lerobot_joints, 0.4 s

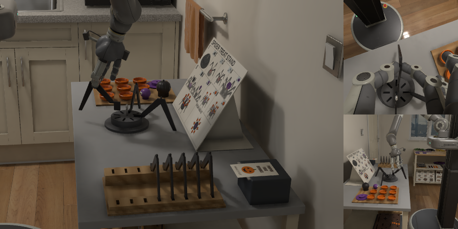R joints 28 51 32 119 -32 44 -60, 418 58 150, -33 21 -92, 42 91 6, 0, tips 0 -13 174, 30 94 176, 0 9 177, -30 95 177. Torso joints 919. Base. Camera 263 -1825 781, 20 91 -37, 98 -21 3
{"j1.pos": 27.9, "j2.pos": 50.9, "j3.pos": 31.5, "j4.pos": 118.8, "j5.pos": -32.4, "j6.pos": 44.0, "j7.pos": -60.4, "grip.pos": 0, "thumb_x.pos": 0.0, "thumb_y.pos": -13.0, "thumb_z.pos": 174.4, "index_x.pos": 30.3, "index_y.pos": 94.0, "index_z.pos": 175.9, "middle_x.pos": 0.0, "middle_y.pos": 9.2, "middle_z.pos": 176.9, "ring_x.pos": -30.3, "ring_y.pos": 94.7, "ring_z.pos": 176.5, "t1.pos": 919.4, "forward.pos": 0.0, "left.pos": 0.0, "turn_left.pos": 0.0}

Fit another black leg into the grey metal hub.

{"j1.pos": 28.9, "j2.pos": 51.6, "j3.pos": 31.4, "j4.pos": 118.9, "j5.pos": -32.2, "j6.pos": 43.0, "j7.pos": -60.8, "grip.pos": 0, "thumb_x.pos": 0.0, "thumb_y.pos": 11.8, "thumb_z.pos": 160.7, "index_x.pos": 30.3, "index_y.pos": 94.0, "index_z.pos": 175.8, "middle_x.pos": 0.0, "middle_y.pos": -29.9, "middle_z.pos": 151.9, "ring_x.pos": -30.3, "ring_y.pos": 94.3, "ring_z.pos": 176.7, "t1.pos": 919.4, "forward.pos": 0.2, "left.pos": 0.0, "turn_left.pos": 0.0}
